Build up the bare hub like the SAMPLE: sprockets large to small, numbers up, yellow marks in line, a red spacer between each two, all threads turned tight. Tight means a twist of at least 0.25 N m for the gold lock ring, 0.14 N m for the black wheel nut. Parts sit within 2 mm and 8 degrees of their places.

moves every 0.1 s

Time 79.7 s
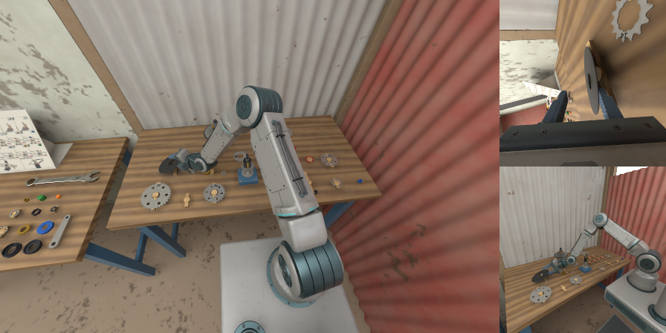C552 R411667387420545540542589484050e506569349 E493552

R503503498506499507500
R505509499503500503468
R505512498501500501500
R505512498
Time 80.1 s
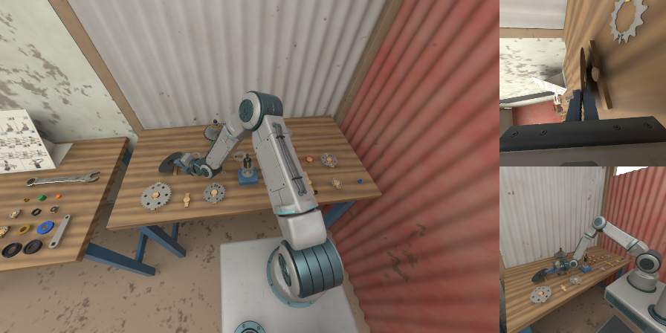C552 R413670386417537542536593490003e507574352 E493552

R503508499
R501503500
hold
R500500500500500500495
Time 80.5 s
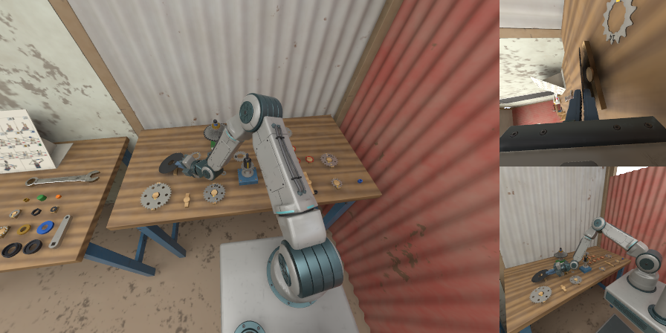C552 R413672386417537542536593490003e507576353 E493552

hold
R500498500
R501487500
R502473500500499501500e506478491
